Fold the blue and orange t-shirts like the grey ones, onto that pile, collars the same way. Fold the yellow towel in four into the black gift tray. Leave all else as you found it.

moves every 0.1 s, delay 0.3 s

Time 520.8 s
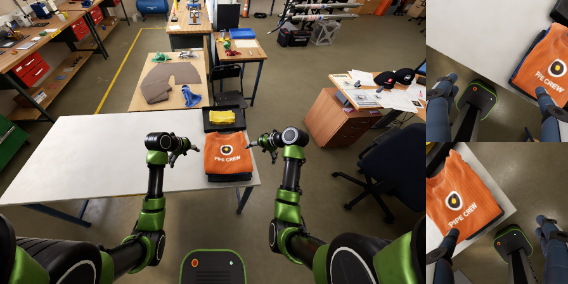C552 R560670366498598517587510452126t500425645i512574646m488574646e561654271 L465670360498598517586493550126t500576645i512426647m488426646e446655265 E500552

hold
hold
hold
hold
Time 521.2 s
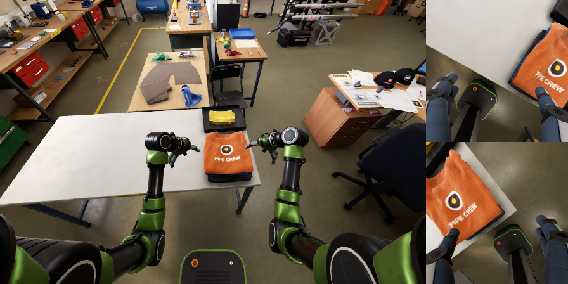C552 R560670366498598517587510452126t500425645i512574646m488574646e561654271 L465670360498598517586493550126t500576645i512426647m488426646e446655265 E500552

hold
hold
hold
hold
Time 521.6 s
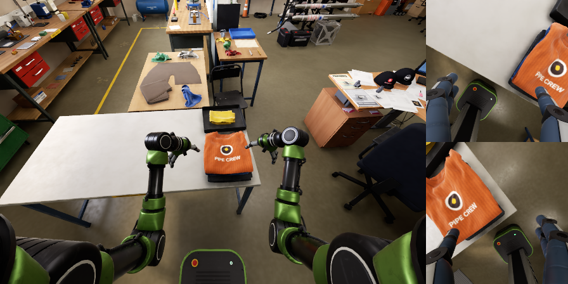C552 R560670366498598517587510452126t500425645i512574646m488574646e561654271 L465670360498598517586493550126t500576645i512426647m488426646e446655265 E500552

done
